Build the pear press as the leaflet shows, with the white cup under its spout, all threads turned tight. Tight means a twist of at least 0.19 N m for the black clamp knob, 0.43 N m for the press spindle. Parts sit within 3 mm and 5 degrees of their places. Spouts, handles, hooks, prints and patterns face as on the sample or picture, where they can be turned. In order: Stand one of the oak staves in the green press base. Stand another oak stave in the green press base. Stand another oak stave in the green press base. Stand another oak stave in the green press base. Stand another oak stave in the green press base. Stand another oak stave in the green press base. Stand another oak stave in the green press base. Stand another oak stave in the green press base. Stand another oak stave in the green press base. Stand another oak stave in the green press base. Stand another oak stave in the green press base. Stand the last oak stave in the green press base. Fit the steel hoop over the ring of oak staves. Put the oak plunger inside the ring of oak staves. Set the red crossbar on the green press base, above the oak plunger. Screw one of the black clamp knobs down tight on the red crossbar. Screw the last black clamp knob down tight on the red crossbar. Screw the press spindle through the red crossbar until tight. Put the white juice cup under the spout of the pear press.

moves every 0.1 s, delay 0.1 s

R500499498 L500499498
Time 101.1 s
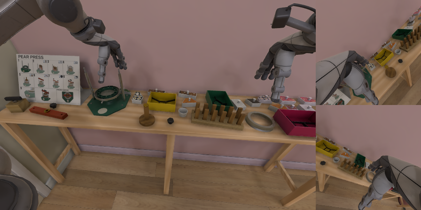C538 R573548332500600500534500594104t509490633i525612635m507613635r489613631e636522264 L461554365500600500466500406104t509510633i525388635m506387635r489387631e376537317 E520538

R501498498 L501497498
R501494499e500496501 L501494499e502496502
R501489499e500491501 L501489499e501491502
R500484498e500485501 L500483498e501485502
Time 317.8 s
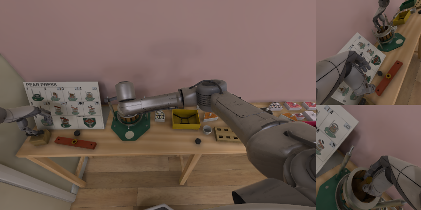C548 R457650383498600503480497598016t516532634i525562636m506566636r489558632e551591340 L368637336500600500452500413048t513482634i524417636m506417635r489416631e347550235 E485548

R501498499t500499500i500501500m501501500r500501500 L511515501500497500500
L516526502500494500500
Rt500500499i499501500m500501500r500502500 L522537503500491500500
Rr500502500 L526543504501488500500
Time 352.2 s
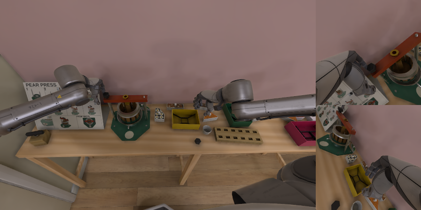C549 R555637361500600499448500585039t514523634i525578636m507578635r489579631e640552298 L427629376499600500493500400036t513484634i516411636m507453580r489457571e371579281 E485548

L506499500
L507499499i501504499
L507499499
L508499499i502506499
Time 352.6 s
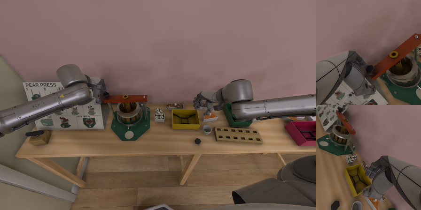C549 R555637361500600499448501585039t514523634i525578636m507578635r489579631e640552298 L429629377499600500494500400036t513484634i515410635m507453580r489457571e372580282 E485548

L507498498i502507500
L507498497i502508500
L506498496i501509500
L506499495i501510500
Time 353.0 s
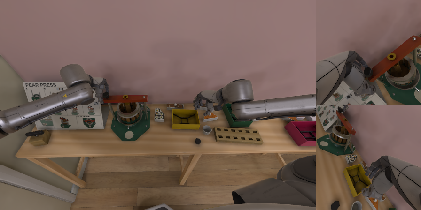C549 R555637361500600499448501585039t514523634i525578636m507578635r489579631e640552298 L432629377499600500494500400036t513484634i517410635m507453580r489457571e373580282 E485548

L505499495i500510500
L504499495i500511500
L503499494i500511499
L503499492
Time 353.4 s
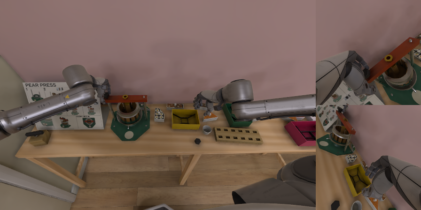C549 R555637361500600499448500585039t514523634i525578636m507578635r489579631e639552298 L434629376499600500493500400035t513484634i517413636m507453580r489457571e373581283 E485548

L502499492i499509499
L501499492
L500499493
L499499493i499501500
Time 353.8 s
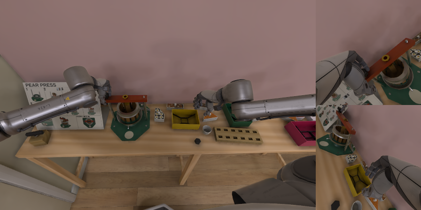C549 R555637361500600499448500585039t514523634i525578636m507578635r489579631e639552298 L436629374499600500493500400031t513484634i517420635m507453580r489457571e373582283 E485548

L499499492i499499500
L499500492i499498500
L498500493i499497500
L497499493i499497500
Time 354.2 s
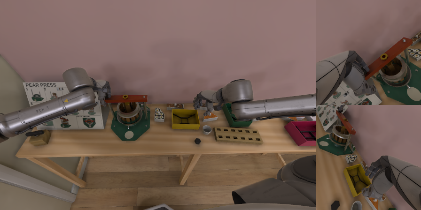C549 R555637361500600499448500585039t514523634i525578636m507578635r489579631e640552298 L436629372499600500493500400032t513484634i516419635m507453580r489457571e372582281 E485548

L496499493i499497500
L496499493i500497500
L495499494
L494499495
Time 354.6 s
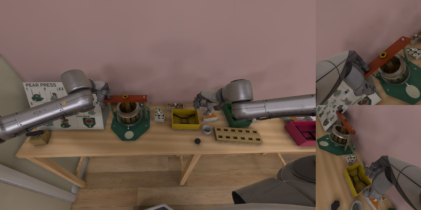C549 R555637361500600499448500585039t514523634i525578636m507578635r489579631e639552298 L435629370499600500493500400033t513484634i516416635m507453580r489457571e371582280 E485548

L494499495i499498500
L494499495i499498501
L493499496
L492500498i499498500
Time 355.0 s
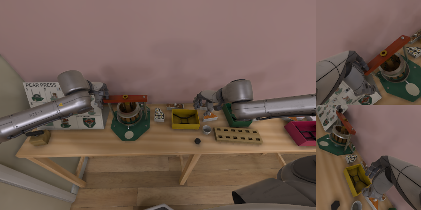C548 R555637361500600499448500585039t514523634i525578636m507578635r489579631e639552299 L433629368499600500493500400034t513484634i516415635m507453580r489457571e369582278 E485548

L492500499
L493500499
L493500500i499496500
L493500501i499495500
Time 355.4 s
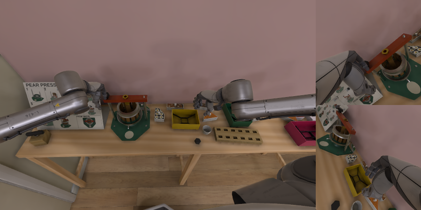C548 R555637362500600499448500585039t514523634i525578636m507578635r489579631e640552299 L431629368499600500493500400033t513484634i516416636m507453580r489457571e368581277 E485548

L493500502
L493500502i499494500
L494500503i499493500
L495500504i499493500
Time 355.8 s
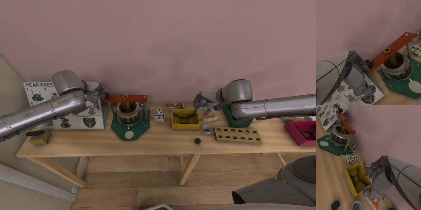C548 R555637362500600499448500585039t514523634i525578636m507578635r489579631e640552299 L428629369499600500493500400033t513484634i516416635m507453580r489457571e367581276 E485548

L497500505i500493500e501495504
L497499506i500492500e502495505
L498499506
L500500506i501493500
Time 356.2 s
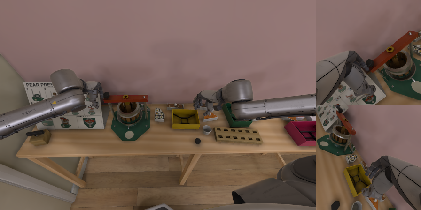C548 R555637362500600499448500585039t514523634i525578636m507578635r489579631e640552299 L427629371499600500494500400034t513484634i515415635m507453580r489457571e367580277 E485548

L501500505
L502499505
L503499505i502498500
L504499505i502499500
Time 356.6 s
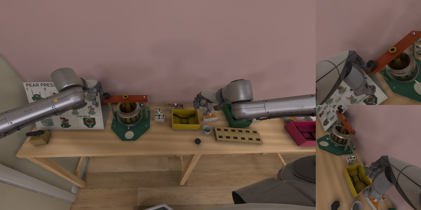C548 R555637361500600499448500585039t514523634i525578636m507578635r489579631e640552299 L426630373499600500494500400036t513484634i515410635m507453580r489457571e369580278 E485548

L504499505i502501500
L505498504
L506498504i502502500
L506499503i502503500
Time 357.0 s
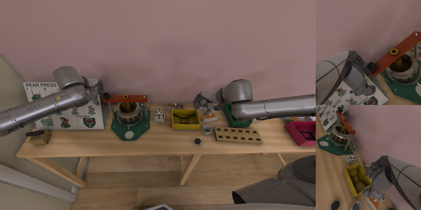C549 R555637361500600499448500585039t514523634i525578636m507578635r489579631e640552298 L427629375499600500494500400036t513484634i516410635m507453580r489457571e370580280 E485548

L507499502i502504500
L507499501i501505500
L508499501i501506500
L508499500i501507500
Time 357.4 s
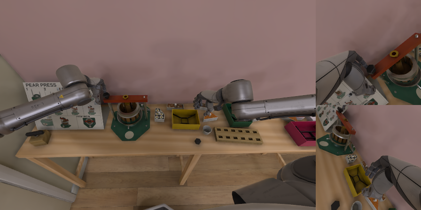C549 R555637361500600499448501585039t514523634i525578636m507578635r489579631e640552298 L429630377499600500494500400036t513484634i516409635m507453580r489457571e372580281 E485548

L508499498i501508500
L508499498
L508499497i501509500
L507499496i501510500
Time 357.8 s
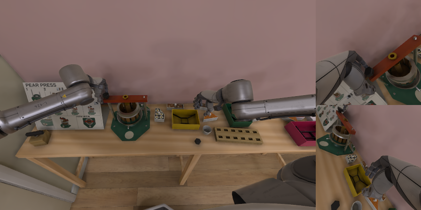C549 R555637361500600499448501585039t514523634i525578636m507578635r489579631e640552298 L431630377499600500494500400036t513484634i516410635m507453580r489457571e373581283 E485548

L506499495i501511500
L506499494i501512500
L506499494i501512500
L504499493i500512499
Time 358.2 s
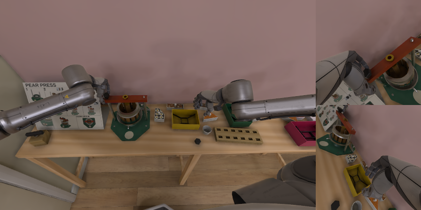C549 R555637361500600499448500585039t514523634i525578636m507578635r489579631e640552298 L434629377499600500493500400036t513484634i517411636m507453580r489457571e373581283 E485548

L503500492i500512499
L502500492
L501499492i499508499
L500499492
